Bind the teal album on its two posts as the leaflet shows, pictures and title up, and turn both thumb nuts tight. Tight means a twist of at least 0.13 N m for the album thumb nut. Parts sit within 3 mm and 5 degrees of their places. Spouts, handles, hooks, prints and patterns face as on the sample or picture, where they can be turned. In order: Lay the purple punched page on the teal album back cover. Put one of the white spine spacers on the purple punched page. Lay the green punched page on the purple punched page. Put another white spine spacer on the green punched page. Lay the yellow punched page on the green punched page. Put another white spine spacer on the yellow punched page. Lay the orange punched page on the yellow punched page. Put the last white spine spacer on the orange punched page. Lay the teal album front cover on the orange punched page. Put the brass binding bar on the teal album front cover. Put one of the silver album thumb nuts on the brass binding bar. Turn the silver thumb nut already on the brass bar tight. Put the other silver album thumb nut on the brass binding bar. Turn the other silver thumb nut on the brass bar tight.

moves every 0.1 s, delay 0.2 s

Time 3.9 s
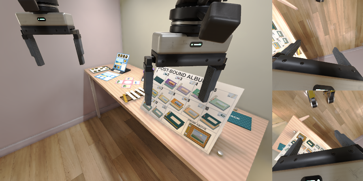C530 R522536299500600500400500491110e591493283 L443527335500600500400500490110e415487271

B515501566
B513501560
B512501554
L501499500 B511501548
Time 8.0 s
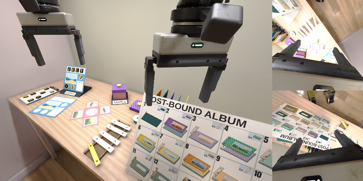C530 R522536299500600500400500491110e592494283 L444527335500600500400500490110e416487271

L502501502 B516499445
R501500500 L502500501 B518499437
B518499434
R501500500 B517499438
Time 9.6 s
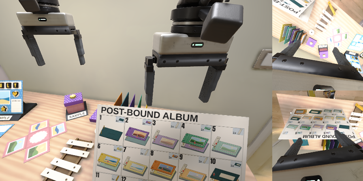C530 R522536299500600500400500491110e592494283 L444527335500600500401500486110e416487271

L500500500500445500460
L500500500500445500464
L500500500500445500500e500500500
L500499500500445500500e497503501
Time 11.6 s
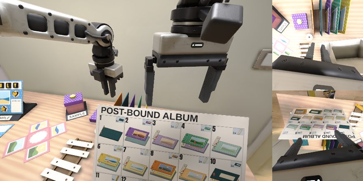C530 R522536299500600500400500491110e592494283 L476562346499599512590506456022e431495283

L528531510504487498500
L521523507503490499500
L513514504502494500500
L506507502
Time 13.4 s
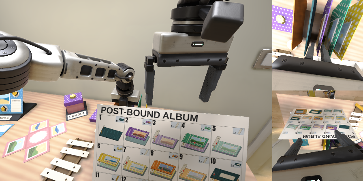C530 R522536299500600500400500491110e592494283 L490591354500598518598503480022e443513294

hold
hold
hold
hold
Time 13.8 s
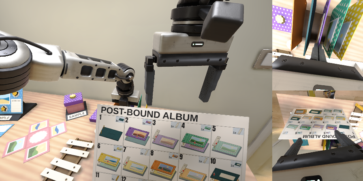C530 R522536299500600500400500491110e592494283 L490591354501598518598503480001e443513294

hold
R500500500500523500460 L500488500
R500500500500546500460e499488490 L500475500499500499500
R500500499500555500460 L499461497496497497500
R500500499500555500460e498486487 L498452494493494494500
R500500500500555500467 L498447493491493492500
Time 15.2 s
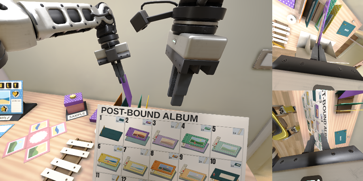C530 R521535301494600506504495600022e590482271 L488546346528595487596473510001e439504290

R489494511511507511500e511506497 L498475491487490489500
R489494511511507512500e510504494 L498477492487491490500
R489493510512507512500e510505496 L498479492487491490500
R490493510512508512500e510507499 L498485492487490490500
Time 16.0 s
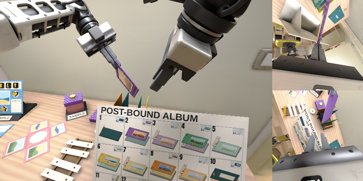C530 R511530310467584543533468589022e599486268 L486530339562571467575458550001e431507291

R491492510512508512500e502503501 L498495493488491491500
R491492510511507511500e500502503 L498496495491493492500
R491493509510507510500e499503505 L498497497494496495500
R494495507507505508500e498502504 L499499499497498498500
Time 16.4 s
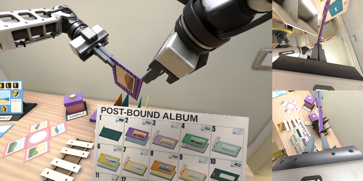C530 R507526314459568560548460578022e600487267 L485527336576555465561458567001e420510289

R496496504505503506500
hold
L500500500
hold
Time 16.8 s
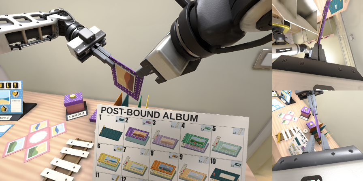C530 R504524317457558569558459570022e600487269 L485526335579551465558459570001e417512288

hold
R495506508
R490512515
R488517520 L500500500500500499500
R488517521 L500500500
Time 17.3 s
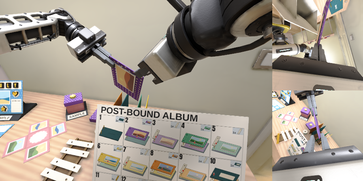C530 R503526319457557569558459570022e599487270 L485526335579551465558459570001e417512288

R489515517
R491511513
R495506507
hold
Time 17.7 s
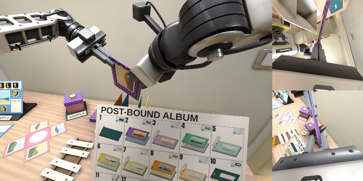C530 R498532327457558569558459571022e593488277 L485527335579550465558458570001e417512288

hold
R501500500500500500478
hold
R500500500
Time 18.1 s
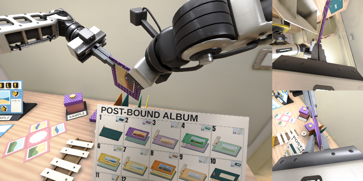C530 R497533328457558569558459570022e591489279 L485527335579550465558458570001e417512288

hold
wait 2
L500500500500500500523
hold
hold
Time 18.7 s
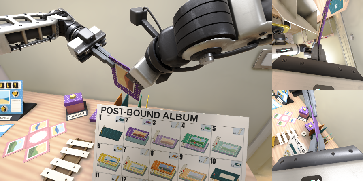C530 R497533328457558569558459571004e591489279 L485527335579550465558458570002e417512288

hold
R506502499500500501500 L496497502
R516506496499501502500e516506493 L489493505
R525510503496502505500e526514492 L485490507
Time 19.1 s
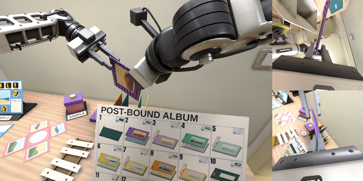C530 R498534328457558569558459571004e591489279 L484526335579550465558458570024e417512288

R528510517492503510500e532525494 L486490506
R530511528490503514500e532532495 L490494505510506496500
R530510532489504515500 L496498502527517488500
R529509531489504515500 L499500500539525483500
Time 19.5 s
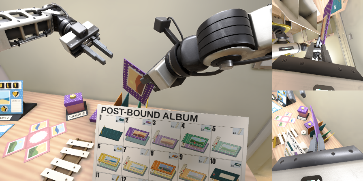C530 R508538333452558566564471572004e601495276 L479523338579551465558457569024e419511289

R529509531489504515500 L499500500543528481500
R530509532489504515500 L500500500543528481506
R530509532489504515500 L501500500544528481500
R529509531490504515500 L496506499536523485500
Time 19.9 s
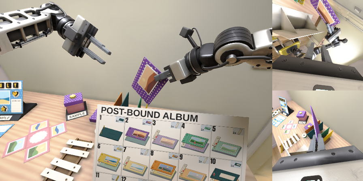C530 R521542346443557559571499570004e612509274 L478522338579551465557418509027e419514290

R529510531490504515500 L490516499522514492500e488506497
R529512531489504514500 L483528499514508496500
R529514531489504514500 L477538497514508498500
R529517527489504515500 L473543497516509498500
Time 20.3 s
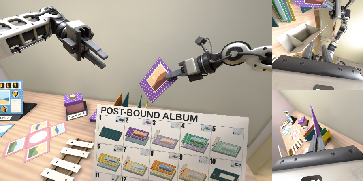C530 R534547360433552553572527564004e616519275 L475527338578552466537417457030e417517290

R530521519489504515500 L473544497516509498500
R532525507489504515500 L474545497516509498500
R533530494490504515500 L473545496516510498500
R535533486490504515500 L473544497517510498500
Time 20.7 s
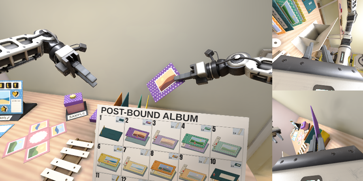C530 R547555370425545549567553553004e616529277 L464546337576557469527429435030e406525286

R535533484489504515500 L474544497517509498500e482516487
R534533485488504515500 L474544497516509498500
R533533485489504515500 L473544497516509498500
R534533485489503515500 L473544497517509498500
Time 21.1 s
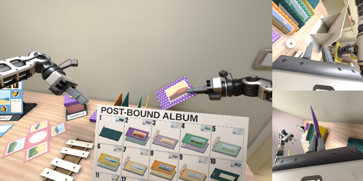C530 R562569365419535547555574539004e621538270 L452565335574562473514447416030e397533280

R535533485489503515500 L473544497517509498500
R535534485489504515500e500510498 L473544498516510498500
R534534486489504515500 L474544498516510498500
R534532486489504514500 L474544498516509498500
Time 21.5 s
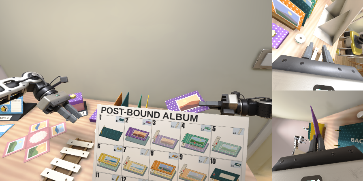C530 R578584358415524546537590522004e623544265 L441585334572566479500469405030e391541275

R533532486489503514500 L474542498516508498500
R528527488491503512500 L478536497514508498500
R520520492493502509500 L485525499510506499500
R511511496496501505500 L492514499506503500500
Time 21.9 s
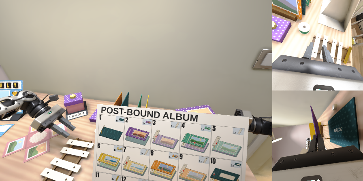C530 R593598352413513548518598505004e621551267 L429603333572568485487492401030e389550271

R504504499 L497506500
hold
R500500500
hold
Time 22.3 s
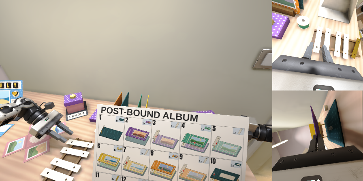C530 R597602350413510549512599500004e618556270 L426609333572568487483500402030e389553270

R500501500 L501504499
R499503500 L501513499e503502503
R498506499 L500518499
R498507500 L500517500
R499507500 L500512500
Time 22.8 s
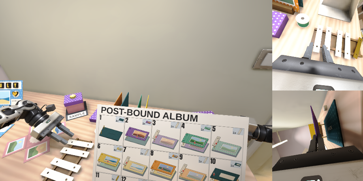C530 R597603350413510549512599500004e618557270 L426613333572568487483500402030e390554270

R499506500499500498500
R499505500498500496500 L500501500500500500489
R499504501498500495500
R500505501497500496500
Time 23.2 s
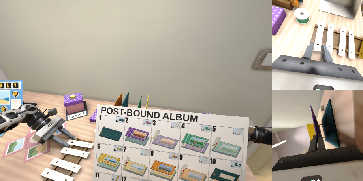C530 R596606350413513548514599499004e617558271 L426617333572568487483500402027e391556271

R499504501498500497500
R499502500499500497500 L500500500500500500496
hold
hold
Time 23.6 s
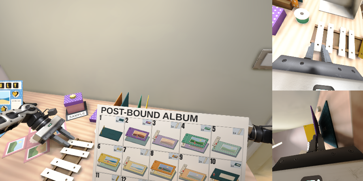C530 R596608351414519548520598496004e618557270 L426617333572568487483500402023e391556271

hold
R500500500500500500540
R500500500500500500540
R500500500500500500540
hold
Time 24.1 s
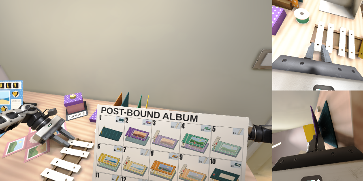C530 R596608351415520548521598496013e618556270 L426617333572568487483500402023e391556271

hold
hold
R500500500499500499500 L501498500
R499501501496501493500 L502488500
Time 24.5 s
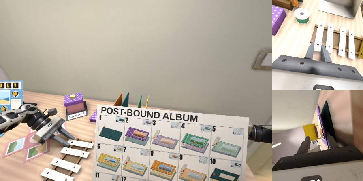C530 R596608351415520548521598496053e618556270 L426617333572568487483500402023e391556271

R502501502493501487500 L504474501500499500500
R520501502491501484500 L512462502500495502500
R536501501491501484500 L520455503500492503500
R524492501493501488500 L524453503501492503500
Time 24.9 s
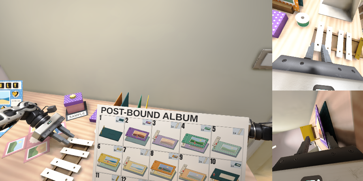C530 R596609351418531547530595490053e620552268 L427611333572568488483500401023e389553270

R497482501494500494500 L525452503501492503500
R474475502492499495500 L526453503500491503500
R462473502490498493500 L528456504500489504500e497477499
R457471503489498492500 L535463505500487505500
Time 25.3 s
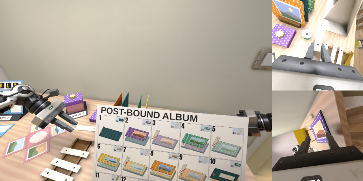C530 R603605352425550543546586479053e622546267 L437591334569572497495500400023e384544266

R457471503488498492500 L541469505501485505500
R458471503488498492500e494480512 L545474506501484506500e504491504
R458472502488498492483 L546475506501483506500e514476516
R458471502488498492500 L546476506500483506500
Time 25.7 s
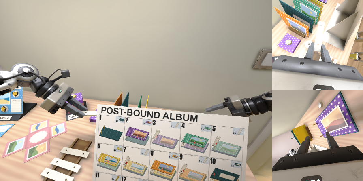C530 R586593353431564532556576468053e623538266 L452574336563577510514501401023e384535266

R458471502488498492500 L546477506500482507500
R458471503488498493500 L546481506500482507500
R457471503488499493500 L546483506501482507500
R458471502488499492500e469473529 L546486505501482507500
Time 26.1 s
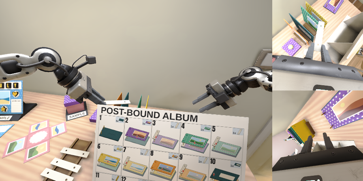C530 R568580354439577517566562457036e618529275 L472564339550583525538505408023e392524275

R458470502488498492500 L546488505501482506500e550468519
R458469502488498492500 L546489505501482506500
R458470502489498493500 L546489505501482507500
R459470502489498493500 L545489504501483507500
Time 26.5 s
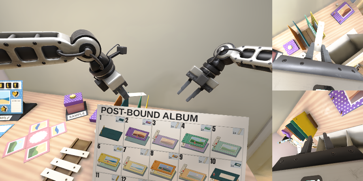C530 R549567355448586501573545449036e605518287 L492558341533587538560512421023e412510285

R462473502489498493500 L542490503501484506500
R470479502492499495500 L532492502501488504500
R481487501495499497500 L521495502501492503500
R491494500 L510498501
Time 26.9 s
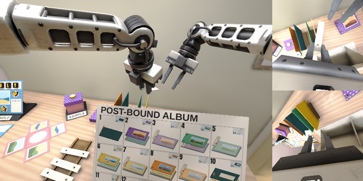C530 R532554356458590485579527445036e584511298 L512553343513589545577520439023e439501289

hold
R500500500
hold
R500501500
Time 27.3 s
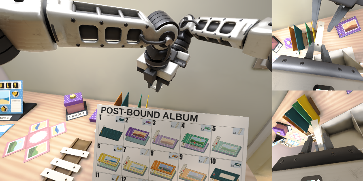C530 R526551356461590480580523445036e576510301 L517552343507588546580522445023e448501289

R497507499500500499500
R494513497
R493515497 L500500500
R495512497
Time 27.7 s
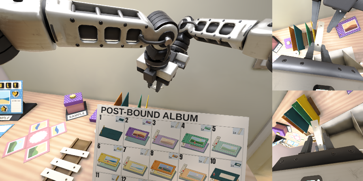C530 R525552355462590480580522445036e576510301 L517551343507588546580522445023e447501289

R497507498
hold
hold
R500500500500500500483
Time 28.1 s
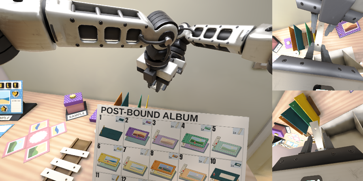C530 R524557354462590480580522445036e577511301 L517551343507588546580522445023e447501289

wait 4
R500500500500500500496
hold
hold
L500500500500500500513
hold
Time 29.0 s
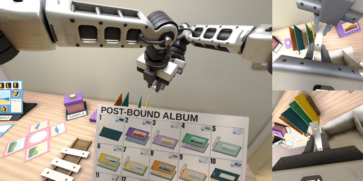C530 R524557354462590480580522445023e577511301 L517551343507588546580522445023e447501289

hold
hold
R502504502501499500500 L498498498499499500500
R507512505502498499500 L494496494498497500500
R515523506503495496500 L489505497495493499500
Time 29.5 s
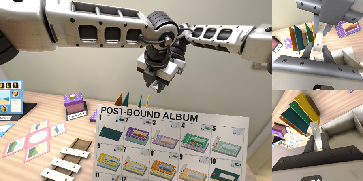C530 R524557354462590480580522445023e577511301 L517551343507588546580522445036e447501289

R523534505505491494500 L484523505492488499500
R527541504506488493500 L481537510489485499500
R529542504507487492500 L480541511489485498500
R529540503508487492500e510506499 L480540511489485498500
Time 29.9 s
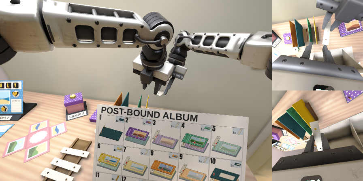C530 R530566357468593482586520452023e579515302 L513555343504591540586518452036e446502290

R529540503508488492500 L481538511489484498500
R529540503507488492500 L485532509491487499486
R529541503507488492500 L489523507494491499500
R528539503507488492500 L493513504497495500500
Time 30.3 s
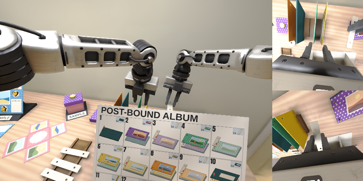C530 R542584358482598488595514472023e584519301 L504572348499597524595508471036e445513294

R526537503507488492500 L497504501499498500500
R522530503506490493500e509516499
R515521502504493496500
R508512501502497498500
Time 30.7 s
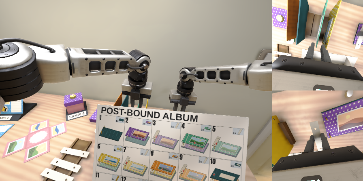C530 R554602359496600496600504491023e588524300 L501579350498598518598506480022e446517296

R503504501501499499500 L500500500
hold
hold
hold
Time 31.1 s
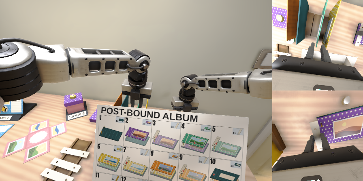C530 R559608360500600500600500497023e590528300 L501579350498598518598506480022e446517295

R506500500 L498508502500500499500
R512499500 L496516504499500498500
R513499500 L497522505499500498500
R511500500 L499523504
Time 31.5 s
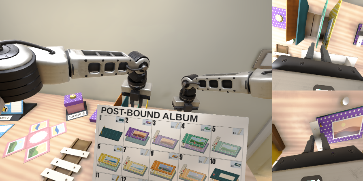C530 R560608360500600500600500498023e590528300 L500581350499598518598505480022e445518296

R506502500 L500519503500500499500
R502504500 L500514503500500499478
R500505501
R500508501 L500502500
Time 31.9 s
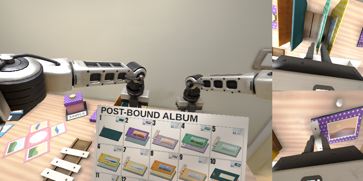C530 R564608360500600500600500498023e592528299 L500590352501599517598503479022e445523297

R500513500 L500501500
R500517499
R500516500
R500517499
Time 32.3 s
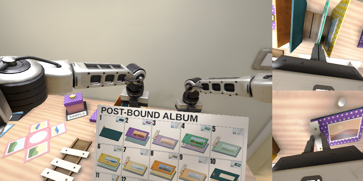C530 R564612360500600500600500497023e592530299 L500591352501598517598503479001e445524297

R500514499
hold
hold
R500501501501500500510
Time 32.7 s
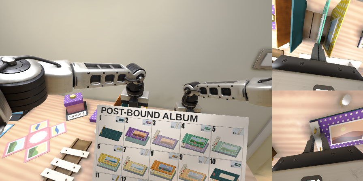C530 R564617360500600499600500498023e591533300 L500591352501598517598503479001e445524297

R500501501501500500509
hold
hold
R500492500
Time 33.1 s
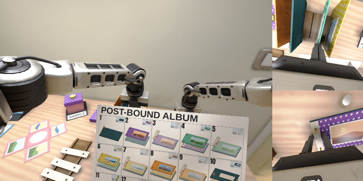C530 R564617360500600500600500498032e591533300 L500591352501599517598503479001e445524297

R500480500
R496468497502498500500
R488460492506494500500
R481456487510490500500 L500495500
